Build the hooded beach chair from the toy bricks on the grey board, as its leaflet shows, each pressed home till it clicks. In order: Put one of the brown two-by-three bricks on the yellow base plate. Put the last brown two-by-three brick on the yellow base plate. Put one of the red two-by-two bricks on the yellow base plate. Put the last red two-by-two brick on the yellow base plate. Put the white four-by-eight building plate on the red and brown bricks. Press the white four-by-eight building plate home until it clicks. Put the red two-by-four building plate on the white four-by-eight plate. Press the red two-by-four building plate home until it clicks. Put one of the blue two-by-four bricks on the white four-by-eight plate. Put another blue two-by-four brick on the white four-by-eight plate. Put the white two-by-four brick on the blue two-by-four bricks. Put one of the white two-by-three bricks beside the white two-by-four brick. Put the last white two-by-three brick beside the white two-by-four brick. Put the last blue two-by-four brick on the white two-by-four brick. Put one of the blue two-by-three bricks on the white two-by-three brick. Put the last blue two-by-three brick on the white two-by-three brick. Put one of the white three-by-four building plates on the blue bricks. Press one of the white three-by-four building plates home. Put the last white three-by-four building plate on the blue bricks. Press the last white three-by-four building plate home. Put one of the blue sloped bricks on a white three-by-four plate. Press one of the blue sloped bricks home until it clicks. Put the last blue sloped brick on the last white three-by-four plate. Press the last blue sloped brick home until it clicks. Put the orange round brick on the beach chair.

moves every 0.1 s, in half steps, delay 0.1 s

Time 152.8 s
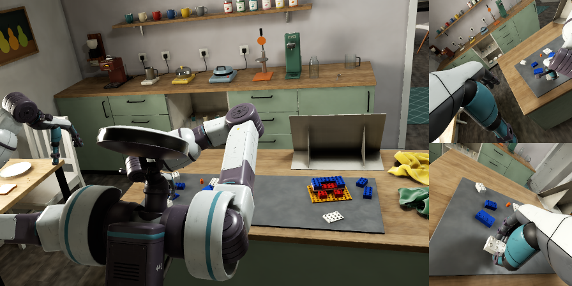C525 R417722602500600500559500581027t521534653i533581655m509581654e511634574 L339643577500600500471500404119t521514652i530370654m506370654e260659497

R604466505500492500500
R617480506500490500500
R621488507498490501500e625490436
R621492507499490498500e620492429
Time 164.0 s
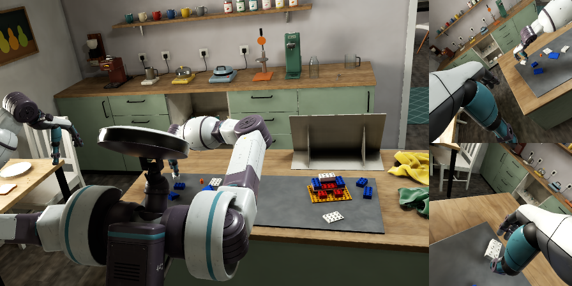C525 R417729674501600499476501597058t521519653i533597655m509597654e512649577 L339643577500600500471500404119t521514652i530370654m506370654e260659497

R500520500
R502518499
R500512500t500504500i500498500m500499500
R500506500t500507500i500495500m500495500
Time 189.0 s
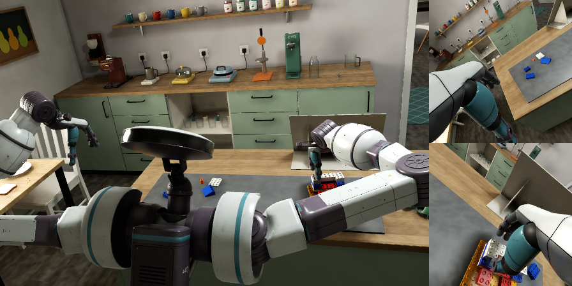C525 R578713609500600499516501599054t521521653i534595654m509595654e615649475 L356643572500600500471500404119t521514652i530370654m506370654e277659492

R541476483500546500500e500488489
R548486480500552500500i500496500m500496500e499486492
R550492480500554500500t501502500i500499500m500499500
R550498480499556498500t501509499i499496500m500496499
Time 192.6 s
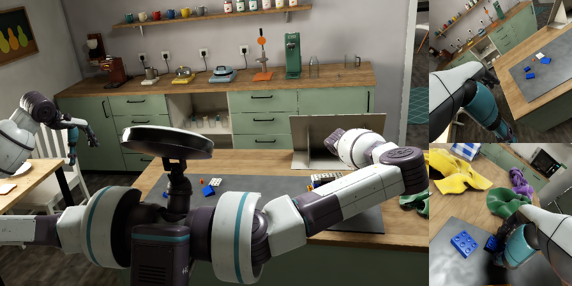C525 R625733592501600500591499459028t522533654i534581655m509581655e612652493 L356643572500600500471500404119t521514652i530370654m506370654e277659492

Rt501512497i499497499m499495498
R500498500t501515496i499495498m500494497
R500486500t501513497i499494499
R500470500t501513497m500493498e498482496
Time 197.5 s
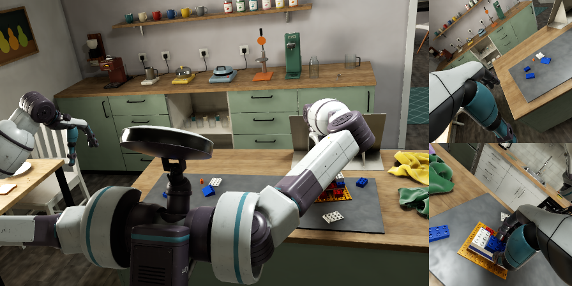C525 R587716611501600499497499400025t522535652i533581654m509580654e587638532 L356643571500600500471500404119t521514652i530370654m506370654e277659492

R500502500t501508498i500496499m500496499
Rt500499500i500500499m500500499
Ri500501500m500500499
Rm500501500
Rt500500499i500501500
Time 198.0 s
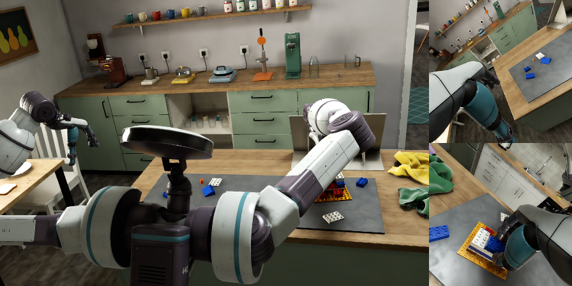C525 R587716611500600498497498400030t522532653i533583654m509582654e587638532 L356643571500600500471500404119t521514652i530370654m506370654e277659492

Rt500498500i500503500m500503500
Rt500497500
R500498500
R500492500m500502500
R500482500
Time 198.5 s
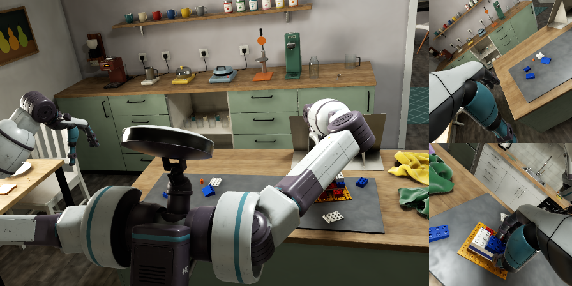C525 R587716611500600498497498400035t522530652i533585654m509585654e587638532 L356643572500600500471500404119t521514652i530370654m506370654e277659492

R500474500i500501501m500502501
R496468502500502500500t500500501e494482500
R483460505500508500500i500501500e486472503
R464454508500512500500t500498501i500502500m500502500e480466508
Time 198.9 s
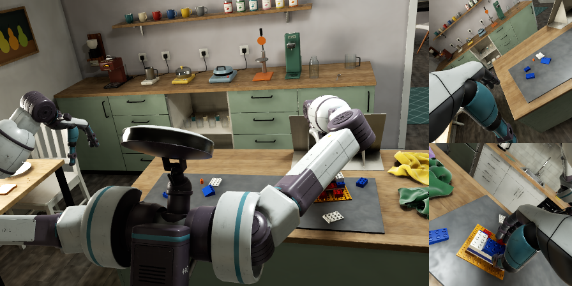C525 R587711611500600498496498400037t521529653i534586655m509587654e586635532 L356643572500600500471500404119t521514652i530370654m506370654e277659492

R437462515500518500500t500494500i500506500m500506500e474472517
R410476522500522500500t500491500i500509500m500509500e471484525
R395492528500526500500t500491500i500508500m500508500e469494530
R387504529499532503500i500505500e470502532
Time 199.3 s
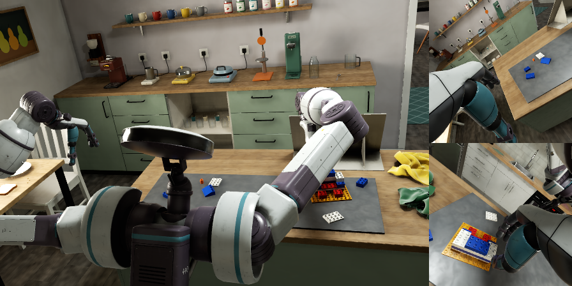C525 R574703614501600499483499401048t521524653i534592655m509593655e581629535 L356643571500600500472500404119t521514652i530370654m506370654e277659492

R382510529499536503500e470504532
R380510529501536502500e471504529
R380510529502538504500e472504527
R380510529502540504500e473502524
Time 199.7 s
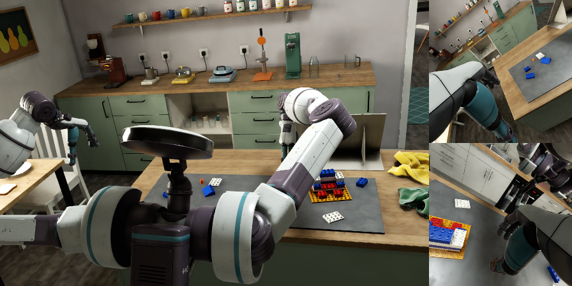C525 R545704621501600498456499410058t521519654i534597655m509597655e572629544 L356643572500600500471500404119t521514652i530370654m506370654e277659492

R382512529502542504500e474500521
R382510529502542504500
R382510529502542504500
R382510529503544503500
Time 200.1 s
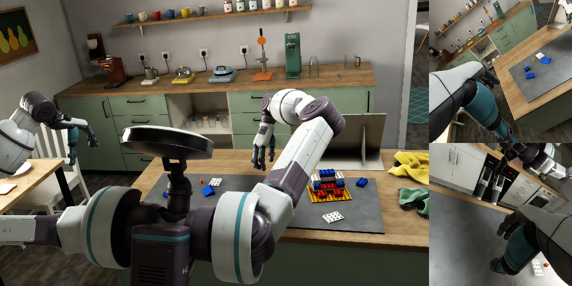C525 R520706627501600498430499428058t521518654i534597655m509597655e565629549 L356643572500600500471500404119t521514652i530370654m506370654e277659492

R382510529503544503500e473492518
R380510529502544504500e469488515
R380510529502544504500e464488519
R379510528503542503500
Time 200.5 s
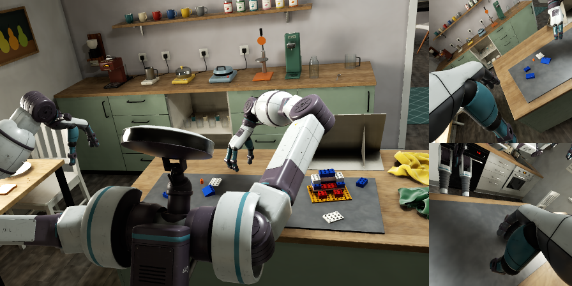C525 R497708633501600498413500451058t521518654i534597655m509597655e560627552 L356643571500600500472500404119t521514652i530370654m506370654e277659492

R380510529503540503500
R382508529503540503500
R382510529503540503500e459498521
R380510529503538503500e465518525
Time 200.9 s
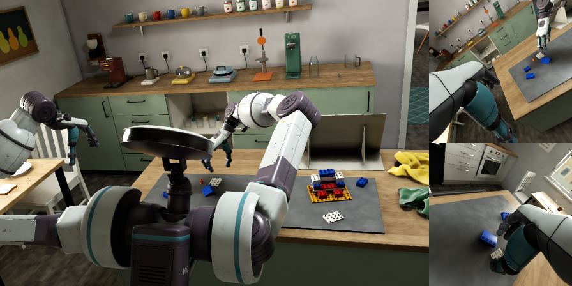C525 R471710639501600498402500480058t521518654i534597655m509597655e549624557 L356643572500600500472500404119t521514652i530370654m506370654e277659492

R380512529503536501500e454514525
R382512529503534501500
R390516526503528503500
R403524522503524503500e438506523
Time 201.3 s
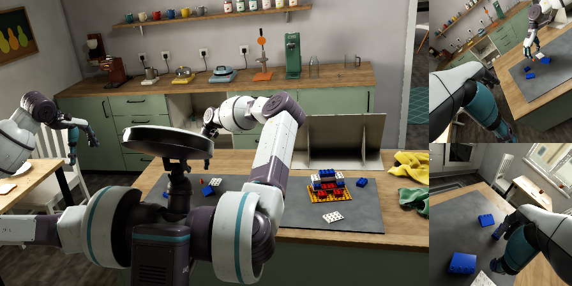C525 R445713645501600498400501508058t521518654i534597655m509597655e537625563 L357643572500600500471500404119t521514652i530370654m506370654e277659492

R428534519504520500500e456518520
R450540514503514501500
R473538509503508501500
R491530504503504501500
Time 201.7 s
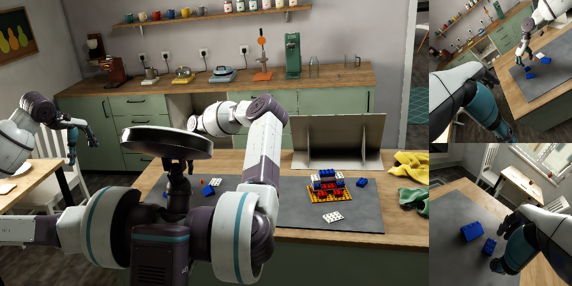C525 R428720649501600499403501523058t521518654i534597655m509597655e524629568 L356643572500600500472500404119t521514652i530370654m506370654e277659492

R498516501
hold
hold
hold
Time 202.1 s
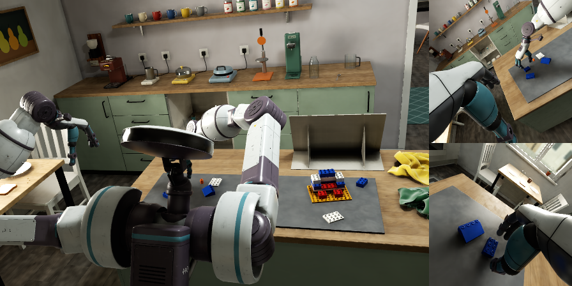C525 R427723649500600500403500524058t521518654i534597655m509597655e524630568 L356643572500600500471500404119t521514652i530370654m506370654e277659492

R490516496500502500500i500501500m500501500
R479530491t500499500i500502500m500502500
R482534492
R490528497
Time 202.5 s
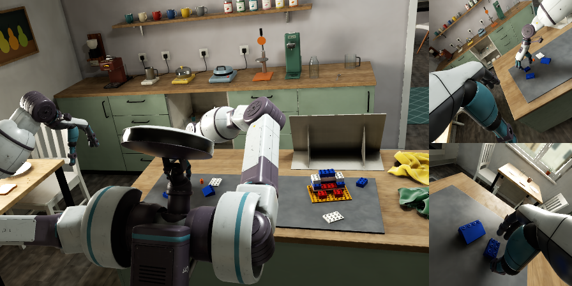C525 R424728648500600500403500525060t521518654i534598655m509599655e522631569 L356643571500600500472500404119t521514652i530370654m506370654e277659492

R497524499
R500522500
R502518499
R500512500t500502500i500498500m500498500
